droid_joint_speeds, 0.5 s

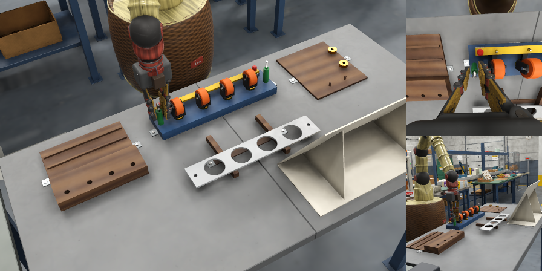R joints 40 10 38 97 -1 36 -25, 420 -331 77, -1 -1 -100, 25 97 -1, 23. Torso joints 255. Camera 1237 -832 992, -53 43 -73, 67 74 -5

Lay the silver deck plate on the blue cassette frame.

[0.00, -0.05, -0.03, 0.02, 0.00, 0.06, 0.00, 0.79, 0.000]
